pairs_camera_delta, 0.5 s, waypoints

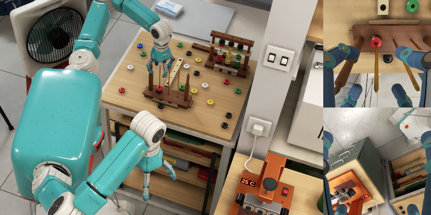R -39 190 1353, -2 65 76, 6 -76 65, 126, tips 0 -73 123, 72 0 123, 0 72 123, -72 0 123. L -5 -160 2013, -2 65 76, 91 -29 28, 62, tips 0 38 123, 37 0 123, 0 -38 123, -37 0 123. Base. Camera 2349, 3 -65 -76

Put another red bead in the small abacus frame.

R: position x=+0 y=+0 z=+0 | L: position x=+7 y=-94 z=-10 rotation rx=+0.0 ry=-0.1 rz=+0.1 grip=+1 thumb thumb_x=+0 thumb_y=+0 thumb_z=+0 index index_x=-1 index_y=+0 index_z=+0 middle middle_x=+0 middle_y=-1 middle_z=-1 ring ring_x=+0 ring_y=+0 ring_z=+0 | base forward=+0 left=+0 turn_left=+0.0
